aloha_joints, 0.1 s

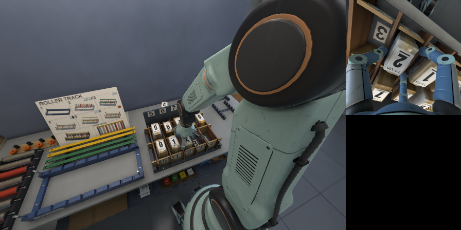R joints 10 4 136 2 32 -91, 298 -53 959, -1 0 -100, 18 98 0, 75, tips 0 -47 147, 38 23 147, -38 22 147. Torso joints 278. Base. Head -30 47. Camera 41 170 1528, 58 -34 -74, -51 -86 0
[0.168, 0.072, 2.380, 0.036, 0.563, -1.586, 0.53, 0.000, -0.047, 0.147, 0.038, 0.023, 0.147, -0.038, 0.022, 0.147, 0.278, 0.000, 0.000, 0.000, -0.531, 0.828]

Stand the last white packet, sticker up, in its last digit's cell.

[0.168, 0.071, 2.380, 0.036, 0.564, -1.586, 0.52, 0.000, -0.045, 0.147, 0.040, 0.023, 0.147, -0.040, 0.023, 0.147, 0.278, 0.000, 0.000, 0.000, -0.531, 0.826]
